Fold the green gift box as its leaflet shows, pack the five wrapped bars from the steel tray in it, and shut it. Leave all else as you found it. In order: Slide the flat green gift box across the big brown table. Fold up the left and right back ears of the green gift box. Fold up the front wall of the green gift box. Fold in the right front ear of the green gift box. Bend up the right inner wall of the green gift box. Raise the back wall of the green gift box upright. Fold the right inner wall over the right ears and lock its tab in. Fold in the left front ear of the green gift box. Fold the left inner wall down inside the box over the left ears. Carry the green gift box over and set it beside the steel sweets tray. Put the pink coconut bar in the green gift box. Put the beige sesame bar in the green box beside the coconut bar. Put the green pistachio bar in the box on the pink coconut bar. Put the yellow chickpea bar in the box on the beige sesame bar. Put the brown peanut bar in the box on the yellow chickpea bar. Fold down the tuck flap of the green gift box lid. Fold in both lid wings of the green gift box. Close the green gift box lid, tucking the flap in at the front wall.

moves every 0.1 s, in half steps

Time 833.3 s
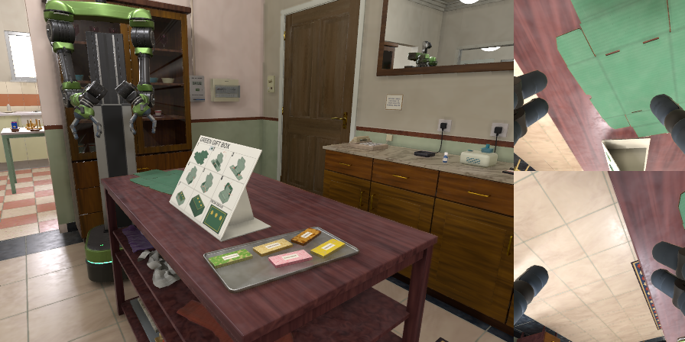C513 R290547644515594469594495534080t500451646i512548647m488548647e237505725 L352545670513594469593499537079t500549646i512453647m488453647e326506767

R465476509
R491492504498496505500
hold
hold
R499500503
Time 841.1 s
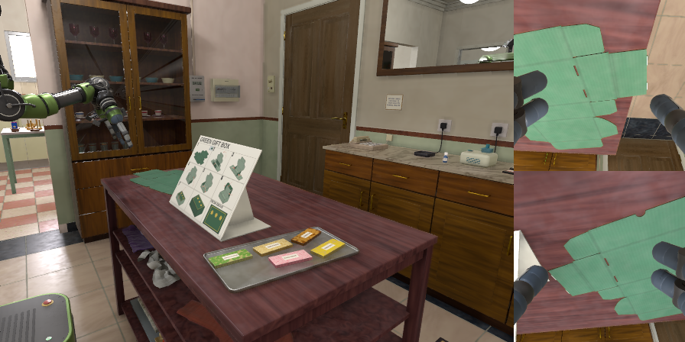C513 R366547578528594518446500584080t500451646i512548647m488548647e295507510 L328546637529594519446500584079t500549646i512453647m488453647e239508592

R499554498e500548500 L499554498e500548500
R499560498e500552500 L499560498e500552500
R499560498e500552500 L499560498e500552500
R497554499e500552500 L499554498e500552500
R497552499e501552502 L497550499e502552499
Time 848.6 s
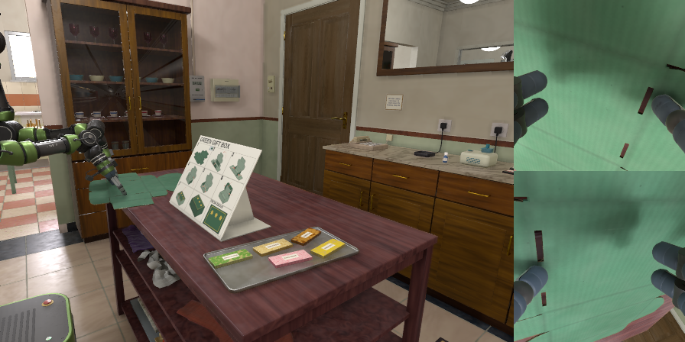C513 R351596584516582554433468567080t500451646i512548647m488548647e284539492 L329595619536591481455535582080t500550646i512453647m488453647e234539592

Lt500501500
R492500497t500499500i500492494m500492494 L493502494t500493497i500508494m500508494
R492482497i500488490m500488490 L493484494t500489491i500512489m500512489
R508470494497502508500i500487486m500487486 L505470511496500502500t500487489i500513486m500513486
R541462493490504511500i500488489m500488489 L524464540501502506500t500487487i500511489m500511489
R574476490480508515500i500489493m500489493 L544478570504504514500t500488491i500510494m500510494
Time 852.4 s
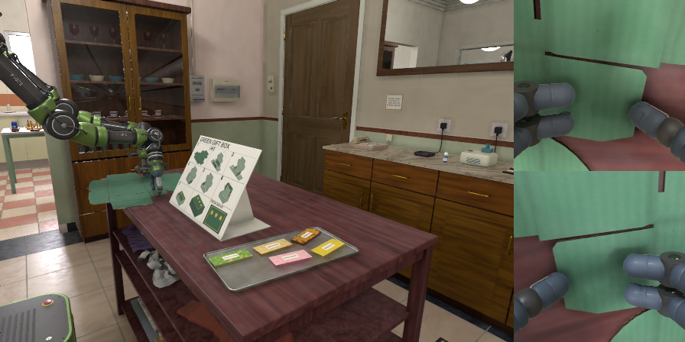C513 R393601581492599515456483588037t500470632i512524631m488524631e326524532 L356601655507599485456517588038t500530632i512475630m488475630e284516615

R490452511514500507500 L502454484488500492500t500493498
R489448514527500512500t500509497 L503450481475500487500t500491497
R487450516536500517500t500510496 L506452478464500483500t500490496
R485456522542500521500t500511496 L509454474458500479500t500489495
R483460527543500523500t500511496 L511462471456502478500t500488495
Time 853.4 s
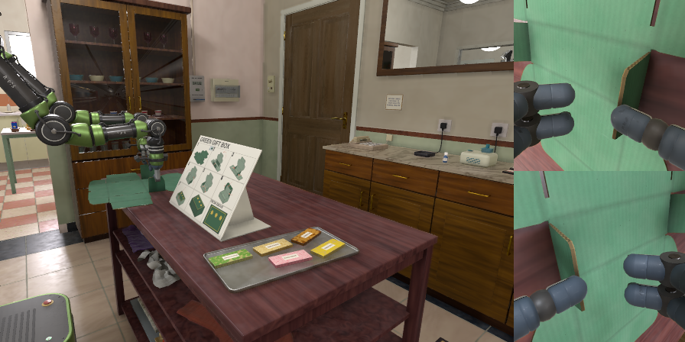C513 R388583591470574560467433566025t500483626i512524631m488524631e326527522 L361584645530574440467567566024t500517626i512475630m488475630e278519621

R474486542531500517500t500494504 L518486455467500484500t500507504
R471494548520500511500t500493504 L522494449480500489500t500508504
R470510550t500492504 L523510447t500509504
R471526548t500492503 L522526449t500509503
R475540543t500491503 L519538453t500508503
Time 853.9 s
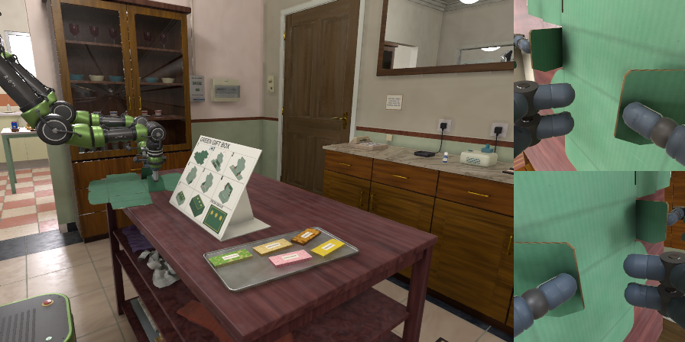C513 R382585601466564568472424558033t500474630i512524631m488524631e326527523 L366585635534565432471576558034t500526630i512475630m488475630e278519620

R478542540 L520542456t500505501
R480542535 L516544461
R480542530 L515542465t500501500
R484540524t500500499 L510538472
R488534518t500501499 L506534480t500499499
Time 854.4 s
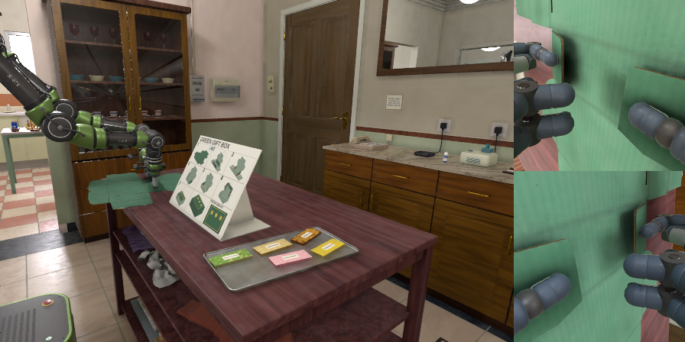C513 R379593608466564568472423558036t500471631i512524631m488524631e327525528 L370593628534564431472576558037t500529631i512475630m488475630e282516618

R491522510 L503522488500500500500t500498499
R495508504499500498500t500501500 L499508494503500501500t500498499
R498492496486500493500t500501500 L496492500514500507500t500499500
R502480490474500485500t500501500 L492480506525500513500
R506472484463500481500 L490470513534500518500t500499500
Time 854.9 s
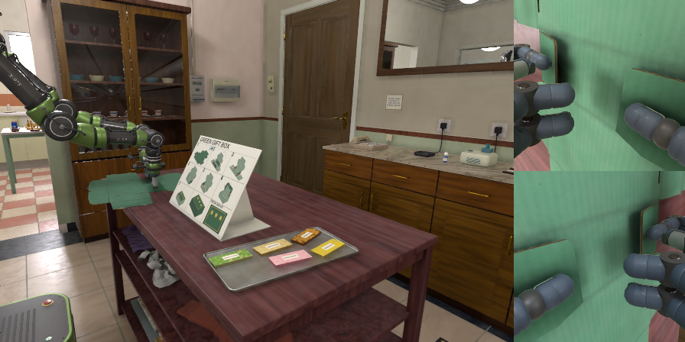C513 R379594609469572562468431564034t500474630i512524631m488524631e326524530 L370594628531572438468569565034t500526629i512475630m488475630e283517616

R508470479461500480500 L488468518539500520500
R510474474461500480500 L486474523541500519500
R511478471461500480500 L485478526541500519500
R514484468460500478500 L482484530539500520500
R516488467460500478500t500501500 L481490532539500520500
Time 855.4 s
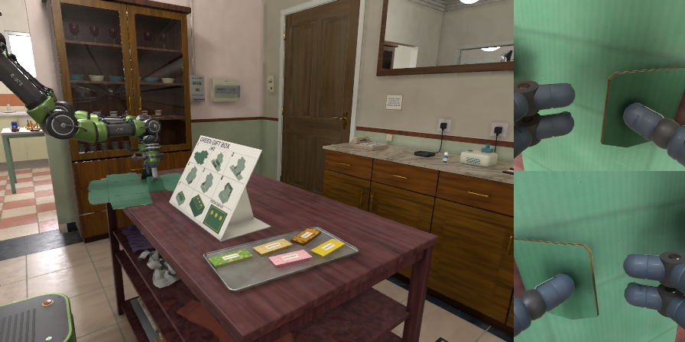C513 R382590602482591538460458581033t500474629i512524631m488524631e324524534 L366590634519591462460542581033t500525629i512475630m488475630e282519611

R518496462461500480500 L479496537539500520500
R519502459464500483500 L478502540537500519500
R521510454469500485500 L475508543531500517500
R519512454475500487500 L477512543525500513500
R513508466483500490500t500499500 L482510530517500508500
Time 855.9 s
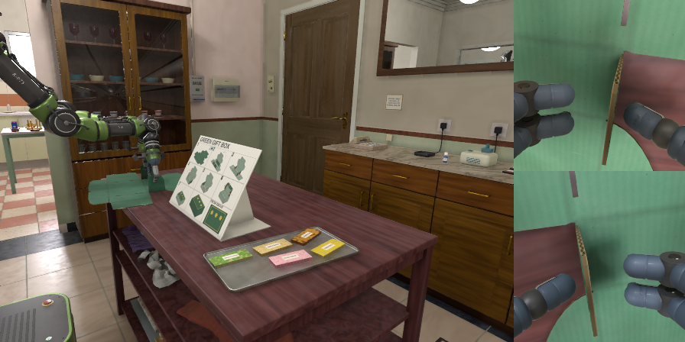C513 R387592593492599515456483588033t500475629i512524631m488524631e324522537 L362592644507599485456517588033t500525629i512475630m488475630e285518609

L489504516
hold
R499500498
hold
hold
Rt500505500i500495500m500495500 Lt500495500i500505500m500505500
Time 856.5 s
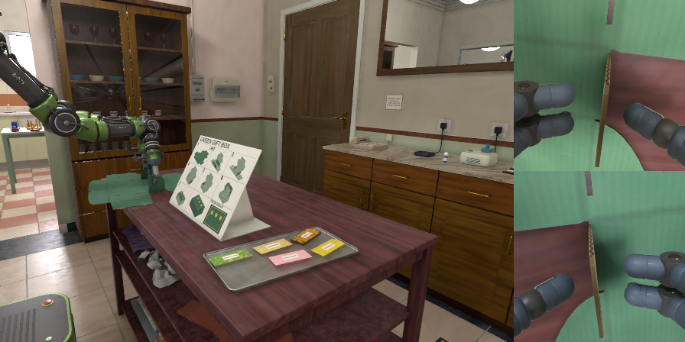C513 R388592591494599513456486589033t500474629i512524631m488524631e324522537 L361592645506599487456514589033t500525629i512475630m488475630e285518609

hold
Rt500505500i500495500m500495500 Lt500495500
Rt500505500i500495500m500495500 Lt500495500i500505500m500505500
Rt500505500i500495500m500495500 Lt500495500i500505500m500505500
Rt500505500i500495500m500495500 Lt500495500
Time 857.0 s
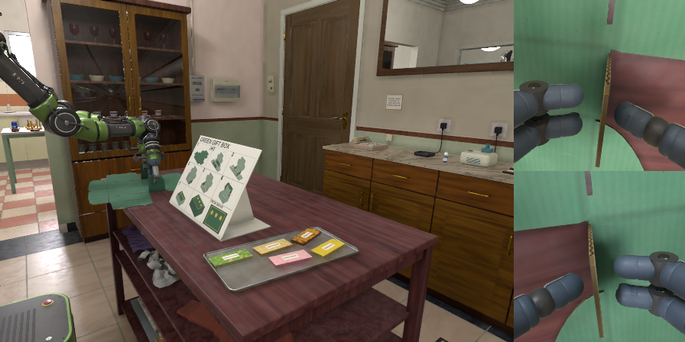C513 R388592591494599513456486589021t500481629i512518631m488518631e324522537 L361592645506599487456514589020t500519629i512481630m488481630e285518609

Rt500505500i500495500m500495500 Lt500495500i500505500m500505500
Rt500505500i500495500m500495500 Lt500495500i500505500m500505500
Rt500505500i500495500m500495500 Lt500495500
Rt500505500i500495500m500495500 Lt500495500i500505500m500505500
Rt500505500i500495500m500495500 Lt500495500i500505500m500505500
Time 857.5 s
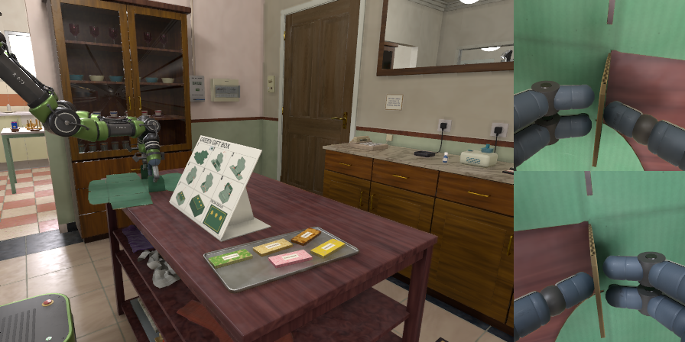C513 R388592591494599513456486589006t500488629i512511631m488511631e324522537 L361592645506599487456514589007t500512629i512488630m488488630e285518609

Rt500505500i500495500m500495500 Lt500495500i500505500m500505500
Rt500503500i500495500m500495500 Lt500496500i500505500m500505500
Rt500501499i500499499m500499499 Lt500499499i500500499m500500499
Rt500503497i500498498m500498498 Lt500497497i500502498m500502498
Rt500505495i500497497m500497497 Lt500495495i500503497m500503497
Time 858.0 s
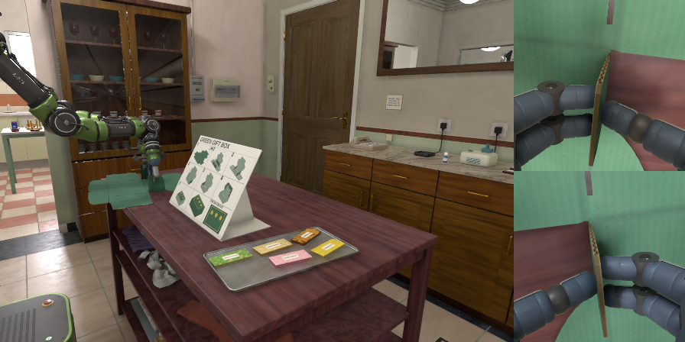C513 R388592591494599513456486589000t500491629i512508631m488508631e324522537 L361592645506599487456514589000t500508629i512491630m488491630e285518609

Lt500495496
Rt500506497i500496498m500496498 Li500504498
Lt500496498
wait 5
R494498501500496500500 L488498497500496500500
R489498505500490500500 L466498493500488500500
R483498507500482500500 L449498487500482500500
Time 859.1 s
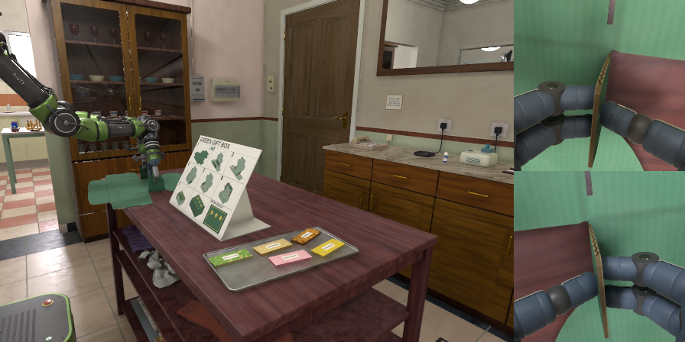C513 R387592592494599513455486588000t500492629i512508630m488508630e324522537 L360592645506599487455514588000t500508629i512492630m488492630e283519608

R480498509500480500500 L440498487500480500500
R481498506500482500500 L451498487500482500500
L470498491
L488498497
hold
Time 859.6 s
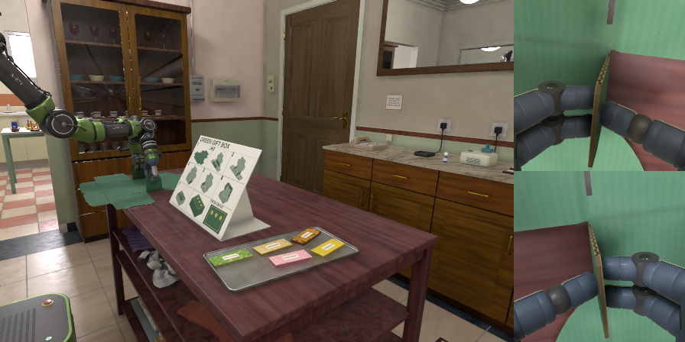C513 R384592593492599512445486582000t500492629i512508630m488508630e322523536 L351592643508599488445514582000t500508629i512492630m488492630e275525606

hold
hold
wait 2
Lt500498501i500501501m500501501
Lt500511511i500487512m500487512
Lt500538520i500464520m500464520
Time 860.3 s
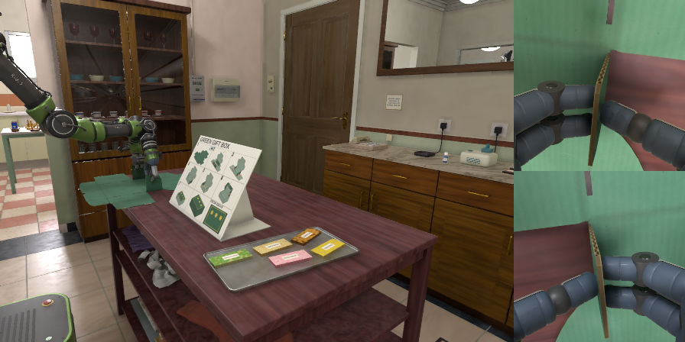C513 R384592593492599512445486582000t500492629i512508630m488508630e322523536 L351592643508599488445514582002t500509632i512490633m488489633e275525606

Lt500559516i500445516m500445516
Lt500555506i500448505m500448505
Li500465497m500465497
Li500484496
Lt500506498
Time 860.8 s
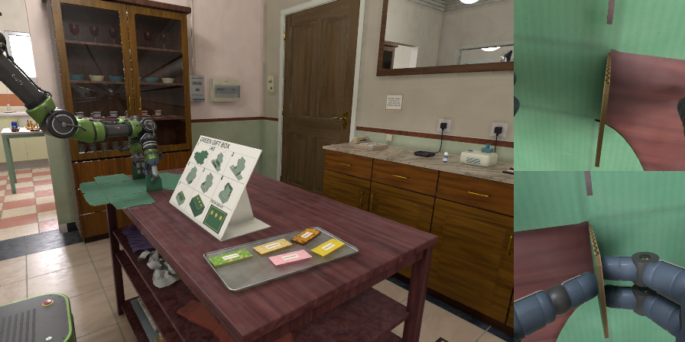C513 R384592593492599512445486582000t500492629i512508630m488508630e322523536 L351592643508599488445514582125t500571647i512430648m488429648e275525606

hold
Rt500502501i500498501m500498501 Li500499500
Rt500489511i500512511m500512511
Rt500462520i500538519m500538519
Rt500444517i500554516m500553516
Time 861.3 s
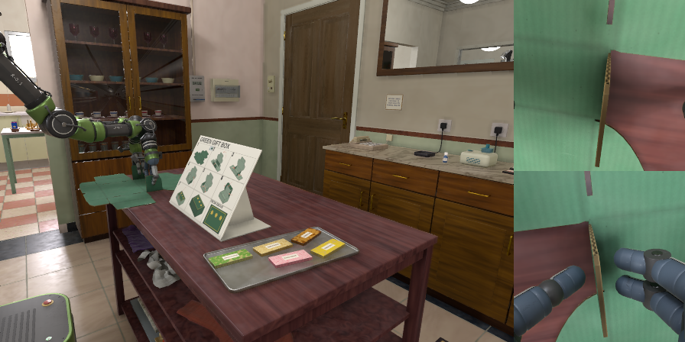C513 R384592593492599512445486582021t500481640i512519642m488519642e322523536 L351592643508599488445514582126t500575645i512426647m488426647e275525606

Rt500446506i500550506m500550506
Rt500466497i500531498m500531498
Rt500483496i500516497m500516497
Ri500509498m500510498
Rt500497499
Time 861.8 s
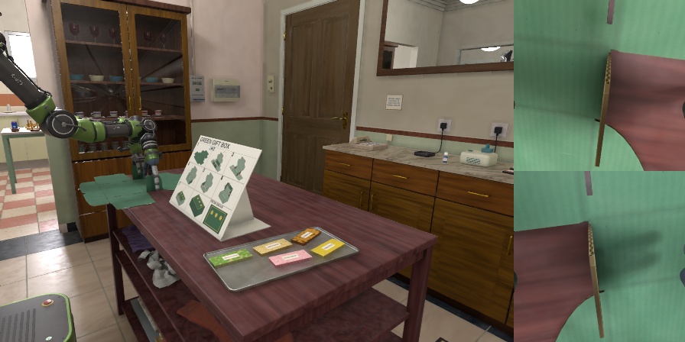C513 R384592593492599512445486582126t500425646i512572647m488573647e322523536 L351592643508599488445514582126t500575645i512426647m488426647e275525606

R478494485503506501500t500508499i500492499m500492499 L490498491t500491500i500508500m500508500
R445488463506516504500t500512500i500489500m500488500 L476498480t500488500i500512500m500512500
R412482442512528503500t500511499i500490499 L460496469t500488500i500511500m500512500
R394478433519540503500t500511499i500490499m500490499 L454494463t500489499i500510499m500511499
R393478435524548500500t500511500i500489500m500490500 L453494462502500499500t500489500i500511500m500511500
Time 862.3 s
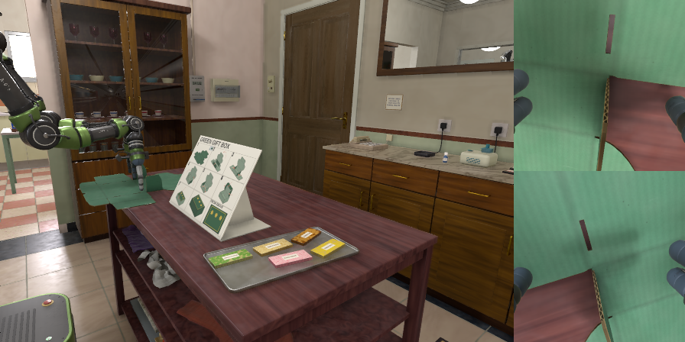C513 R370589585494598521460479589101t500440645i512558647m488558647e312532525 L345592638508599488445514582101t500559646i512441647m488442647e269529603

R403480446531554497500t500512500i500488500m500489500 L458498459503500501500t500489500i500511500m500511500
R412484458534556494500t500511500i500489500m500489500 L468502457503500503500t500497500i500502500m500503500
R419486465536558493500t500508500i500495500m500495500 L486508454506500504500t500487500i500509500m500510500
R426486469535558496500t500502500i500498500m500499500 L503510451511500504500t500499500i500500499m500501500
R426486471533560501500t500505500i500497500m500497500 L516512452512500503500t500487500i500510500m500510500
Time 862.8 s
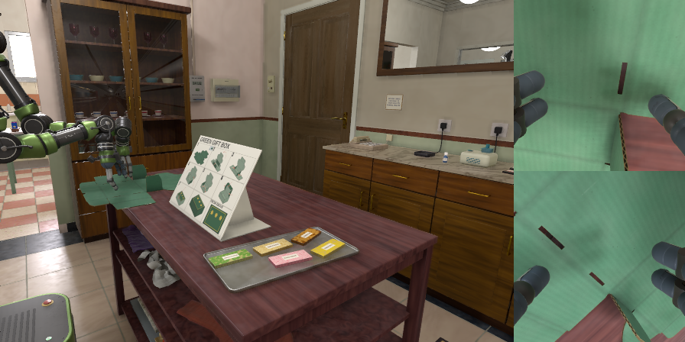C513 R352586577512589544498456590079t500452645i512548647m488548647e293539503 L341593629506600493444509583079t500548646i512451647m488452647e263532598

R427486473528562503500t500514499i500489499m500489499 L522512456512500503500t500502500i500501500m500499500
R424486472525564507500t500503500i500498500m500499500 L523514457511500504500m500499500
R423488474522564506500t500497500m500501500 L522516464511500504500m500497500
R422490475523564503500m500503500 L517520469508500503500
R421498480525564498500 L513522479505500502500
